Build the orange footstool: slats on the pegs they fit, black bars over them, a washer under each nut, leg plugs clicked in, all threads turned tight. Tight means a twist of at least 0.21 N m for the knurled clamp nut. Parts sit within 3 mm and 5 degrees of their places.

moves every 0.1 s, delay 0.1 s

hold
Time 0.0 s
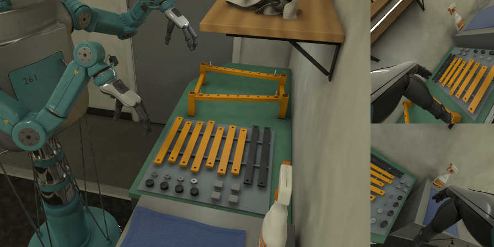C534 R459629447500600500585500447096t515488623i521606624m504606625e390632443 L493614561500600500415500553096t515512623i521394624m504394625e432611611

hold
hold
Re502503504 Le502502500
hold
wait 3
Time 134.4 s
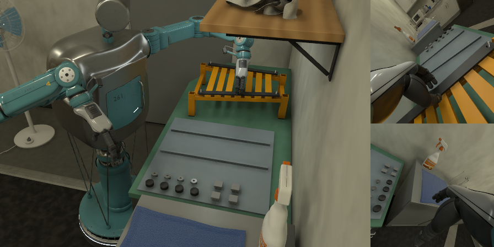C534 R440645440500600500568500427096t515488623i521606624m504606625e355619438 L559672578501600498508502600019t516469623i523434624m506435624e515626654

L487481482i501498501
L480489473
L474495465m500499500e508494491
L470497460
L469501457
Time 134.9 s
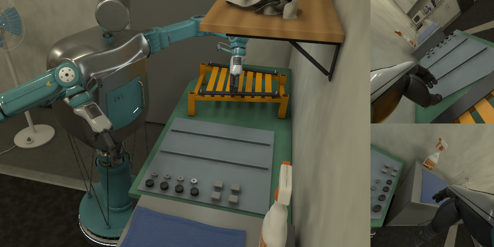C534 R440645440500600500568500427096t515488623i521606624m504606625e356619437 L547666563501600499508501600027t515474625i524432625m506432625e518624650

L468507457
L468510457
L469511458
L469512458e516497467
L468512458e515496464
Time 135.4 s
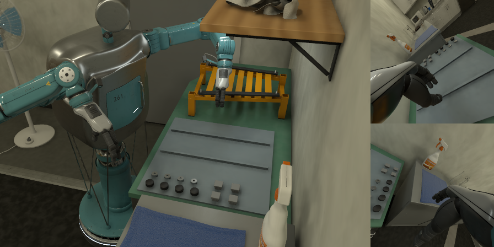C534 R440645440500600500568500427096t515488623i521606624m504606625e356619437 L532670542500600499508501600027t515474625i524432625m506432625e525623639

L468511457500501500500e515497459
L468511457
L469511457501500501500
L469511458
L469511458
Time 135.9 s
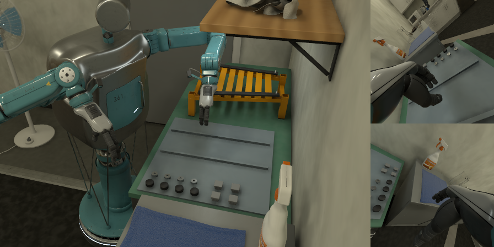C534 R440645440500600500568500427096t515488623i521606624m504606625e356619437 L513677516500600501509499600027t515474625i524432625m506432625e533623610

L469511458e500502450
L469511457e496502449
L469511457e492505448
L469512458e489508450
L469512458e485509452
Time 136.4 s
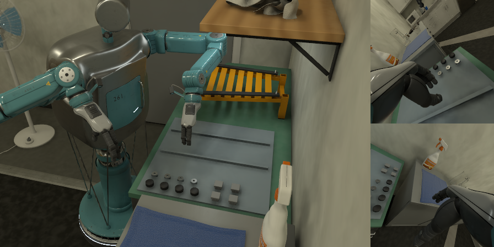C534 R439645440500600500568500427096t515488623i521606624m504606625e356619437 L496683493499600501509499600027t515474625i524432625m506432625e530625582

L470511459e482509454
L472510461e480509458
L476515467e481512466
L482519474e483513474
L490521485
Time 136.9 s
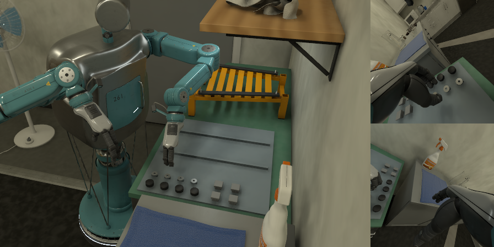C534 R439645440500600500568500427096t515488623i521606624m504606625e356619437 L483690475500600501509499600027t515474625i524432625m506432625e522629564

L496520493
L499516498
L500510500
L500506500
L501504500
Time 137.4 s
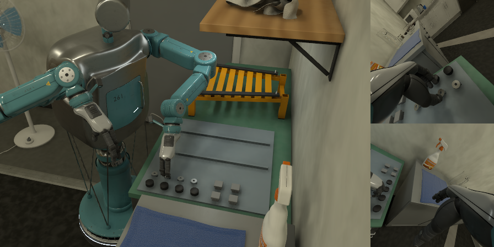C534 R440645440500600500568500427096t515488623i521606624m504606625e355619438 L481698472500600500509500600027t515474625i524432625m506432625e518636559

hold
hold
hold
L500506501
L500512501
L500513500
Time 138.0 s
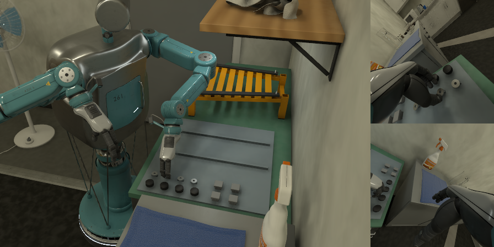C534 R439645440500600500568500427096t515488623i521606624m504606625e355619438 L481700473500600500509500600027t515474625i524432625m506432625e518637559

L500510500
L500507500
L500505500
hold
hold
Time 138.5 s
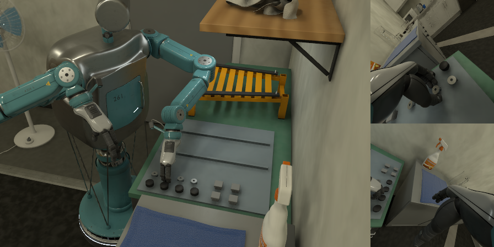C534 R440645440500600500568500427096t515488623i521606624m504606625e355619438 L481705473500600500509500600027t515474625i524432625m506432625e518640559

Lt500496500i500503500m500502500
Lt500494500i500505500m500505500
Lt500494500i500506500
Lt500495500i500506500m500505500
Lt500495500i500506500m500505500
Lt500500499i499501500m500505500
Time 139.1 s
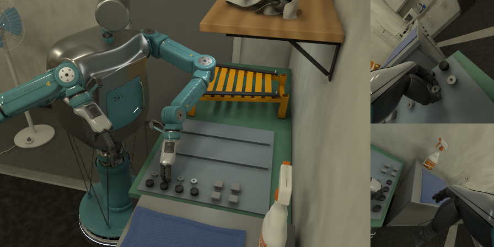C534 R440645440500600500568500427096t515488623i521606624m504606625e355619438 L481705473500600500509500600016t515469625i524438626m506437625e518640559

Lt500496498i499502499m500501499
L501501500t501491497i499504498m500501498
hold
Lt501493499i500503499
Li499503499
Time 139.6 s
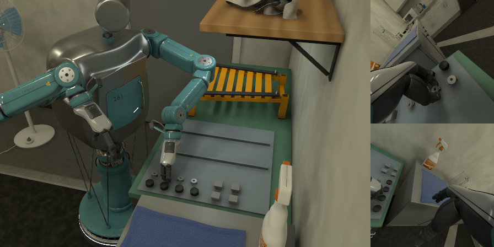C534 R440645440500600500568500427096t515488623i521606624m504606625e355619438 L482705473500600500509500600014t515468624i524439625m506438625e518640559

hold
hold
L500491500
L500481501m500503499
L501472506e507480505
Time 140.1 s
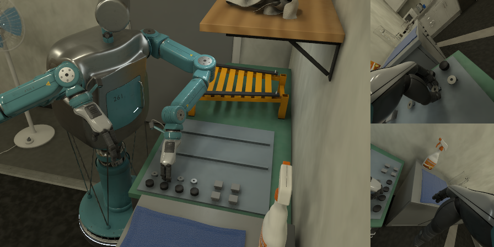C534 R440645440500600500568500427096t515488623i521606624m504606625e355619438 L482702473500600500509500600015t515468624i524439625m506438625e518638560

L504468513500501500500i499504499
L509472524t501493498
L512480535
L514485544500501500500t501492498i499505499
L515485548e520486546
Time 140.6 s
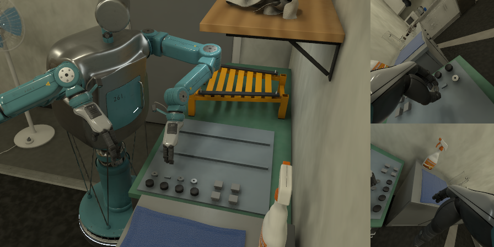C534 R439645440500600500568500427096t515488623i521606624m504606625e355619438 L485689483500600500509500600014t515468624i524439626m506438625e525630569

L516485549501501500500
L517485550
L517486550501501500500
L517486550
L516486550501501500500e501489559
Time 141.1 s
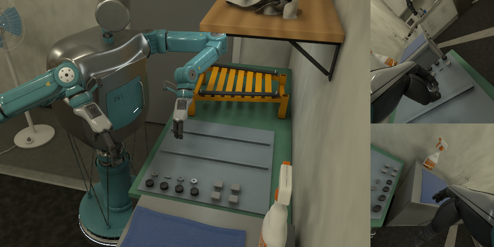C534 R440645440500600500568500427096t515488623i521606624m504606625e355619438 L494681511500600499511501599014t515468624i524439626m506438625e534623602

L516486550501502500500e495489559
L517486549
L517485549501501501500
L517485550501501501500
L517485550
